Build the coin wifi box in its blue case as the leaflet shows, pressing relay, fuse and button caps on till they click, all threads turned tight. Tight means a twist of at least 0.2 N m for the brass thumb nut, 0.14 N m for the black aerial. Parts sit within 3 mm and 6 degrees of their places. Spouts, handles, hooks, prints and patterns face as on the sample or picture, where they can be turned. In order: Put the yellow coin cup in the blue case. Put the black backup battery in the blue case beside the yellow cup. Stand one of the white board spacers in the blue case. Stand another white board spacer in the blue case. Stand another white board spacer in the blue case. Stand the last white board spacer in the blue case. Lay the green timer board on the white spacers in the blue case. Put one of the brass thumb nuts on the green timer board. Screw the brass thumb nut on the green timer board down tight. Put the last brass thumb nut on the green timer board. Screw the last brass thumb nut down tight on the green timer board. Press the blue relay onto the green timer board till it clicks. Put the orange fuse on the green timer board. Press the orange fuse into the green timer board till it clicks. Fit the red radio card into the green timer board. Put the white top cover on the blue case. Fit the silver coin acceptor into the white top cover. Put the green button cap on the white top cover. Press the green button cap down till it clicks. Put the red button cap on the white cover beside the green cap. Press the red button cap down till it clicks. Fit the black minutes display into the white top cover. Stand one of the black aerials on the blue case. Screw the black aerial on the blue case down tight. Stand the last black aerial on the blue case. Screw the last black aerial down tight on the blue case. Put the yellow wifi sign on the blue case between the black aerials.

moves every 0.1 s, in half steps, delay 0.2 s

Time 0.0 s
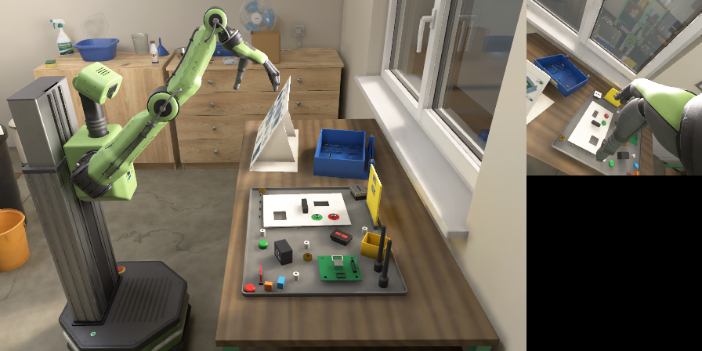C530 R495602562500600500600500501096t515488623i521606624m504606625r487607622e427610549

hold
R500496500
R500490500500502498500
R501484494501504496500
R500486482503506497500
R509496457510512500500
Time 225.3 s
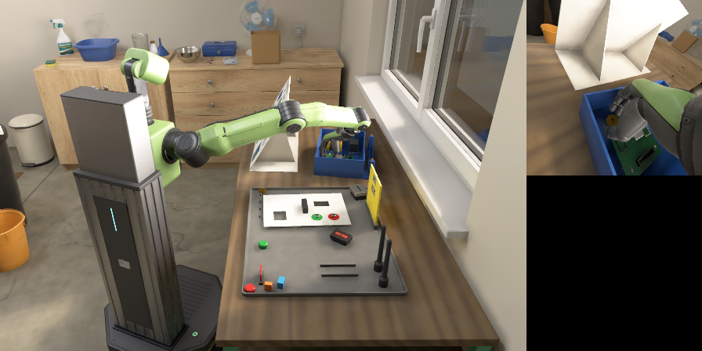C530 R562696620489599490446503584030t515524624i524570625m506570625r490540566e522633575

R497504502495468494500t500504500i500497500m500496500
R498502501498480497500i500496500m500495500
Rt500504500m500495500
Rt500501500i500496500m500495500
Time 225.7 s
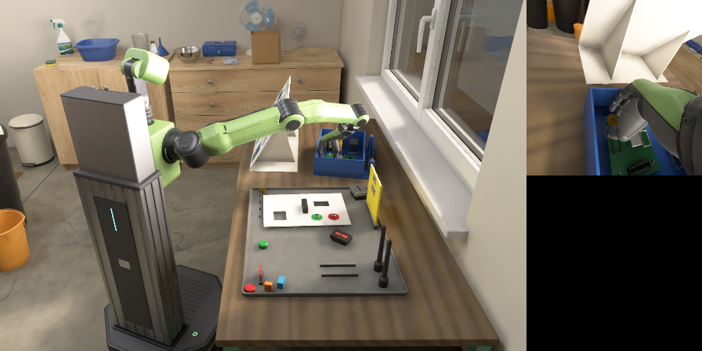C530 R562697620497599485428509569027t515526624i524568625m506568625r490540566e521634583

R499500498500502500500t500499500i500496500m500495500
R500500500501510502500i500496500m500500499
R502498499502520503500i500496500
R500498497504526505500i500496500
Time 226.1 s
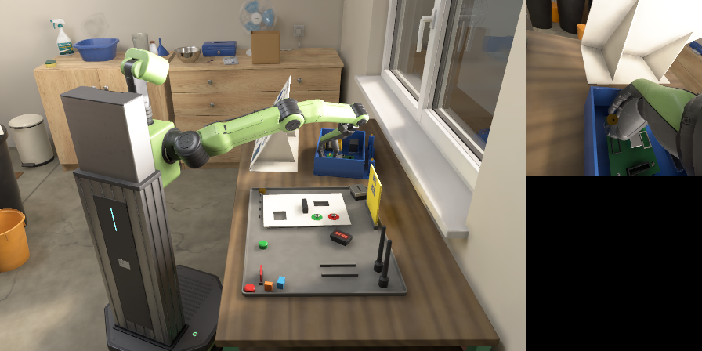C530 R562697620497599485428508569022t515527624i524563625m506564626r490540566e521635583

R502498499505528506500t500506499i499498499m500496499
R502498499503530508500t501514497i499495498m500492498r500500498
R503500498503530508500t501515496i499495498r500500497
R503500498502528509500t502516495i499492497m499492497
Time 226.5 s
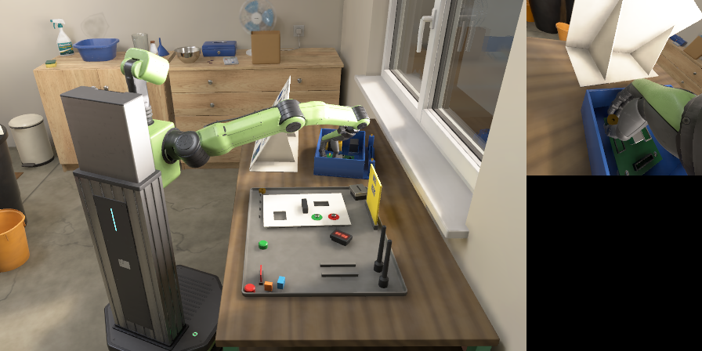C530 R562697620491599489442504581020t515527624i524561625m506564625r490540566e521633578

R502500499503528510500t503518494i498491497m499490496r500500497
R503500500503528510500t504520493i498489496m499488495r500500497
R503500500503528510500t505523492i497488496m499486494
R503500500501528512500t506526491i497487495m499485494r500501497
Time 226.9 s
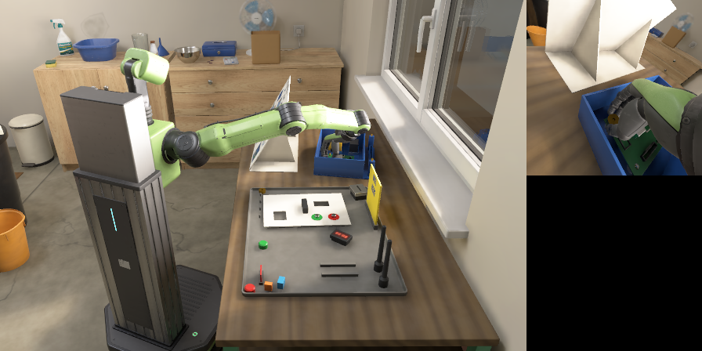C530 R562697619482598493460499591017t513530624i524561625m506564625r490540562e522634572

R504500499501528512500t506527490i497486495m499484493
R507500500501526512500i498487495r500501497
R507502500501524512500
R504502499500516507500
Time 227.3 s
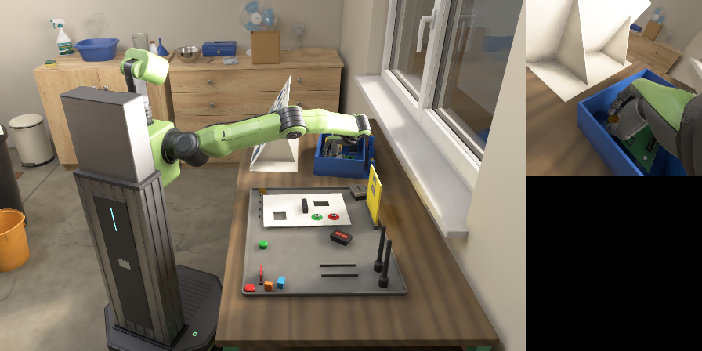C530 R562697619472596498478495597015t514531624i523560625m506563625r490541559e522635567

Rr500501499
hold
R504500502500502500500
hold
hold
